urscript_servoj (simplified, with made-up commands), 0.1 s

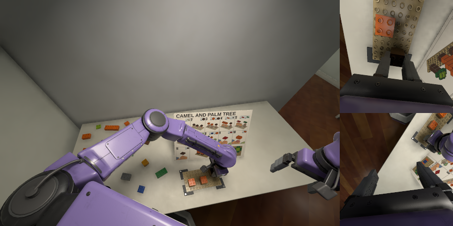R joints 153 80 36 132 67 109 -152, 369 -300 1086, 0 0 -100, 26 97 0, 94. L joints 79 -9 62 71 -72 -73 44, 409 -113 804, 0 0 -100, 86 51 0, 31. Torso joints 825. Base. Camera 123 27 1537, 61 23 -76, 35 -93 0
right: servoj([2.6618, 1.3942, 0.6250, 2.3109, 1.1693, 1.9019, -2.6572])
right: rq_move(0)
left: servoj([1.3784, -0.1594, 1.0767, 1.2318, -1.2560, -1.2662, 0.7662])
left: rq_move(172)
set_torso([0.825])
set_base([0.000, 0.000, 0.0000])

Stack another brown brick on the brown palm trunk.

left: servoj([1.3772, -0.1612, 1.0766, 1.2286, -1.2554, -1.2666, 0.7651])
left: rq_move(123)
